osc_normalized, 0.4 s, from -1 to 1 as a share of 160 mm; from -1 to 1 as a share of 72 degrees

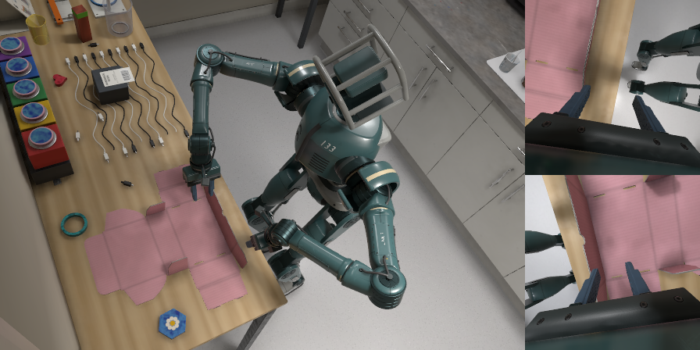R 457 -52 110, 2 28 -96, 100 -1 1, 46. L 346 165 107, 2 -34 -94, -100 0 -2, 76. Base. Camera 801 602 1415, -36 -42 -83, -89 43 17

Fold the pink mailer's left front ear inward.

[-0.162, 0.015, 0.004, 0.031, -0.008, -0.005, 0.17, 0.000, 0.016, -0.002, -0.001, 0.007, 0.001, -0.38, 0.000, 0.000, 0.000]
